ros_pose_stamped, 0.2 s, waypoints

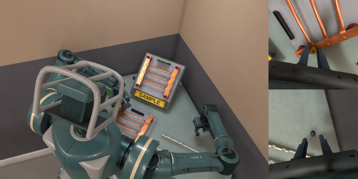R 488 -383 59, 1 0 -100, 59 -81 0, 36. L 396 89 64, 1 0 -100, -79 61 -1, 24. Base. Camera -228 -315 1178, 56 28 -78, 47 -88 2
right_pose: {position: {x: 0.4878, y: -0.3827, z: 0.0592}, orientation: {x: 0.951, y: 0.308, z: 0.006, w: 0.000}}
right_gripper: {position: 0.0358}
left_pose: {position: {x: 0.3958, y: 0.0894, z: 0.0637}, orientation: {x: -0.442, y: 0.897, z: -0.003, w: 0.002}}
left_gripper: {position: 0.0237}
base: {forward: 0.0000, left: 0.0000, turn_left: 0.000}

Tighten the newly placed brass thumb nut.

left_pose: {position: {x: 0.3959, y: 0.0895, z: 0.0639}, orientation: {x: -0.442, y: 0.897, z: -0.003, w: 0.002}}
left_gripper: {position: 0.0303}
base: {forward: -0.0001, left: 0.0000, turn_left: 0.000}
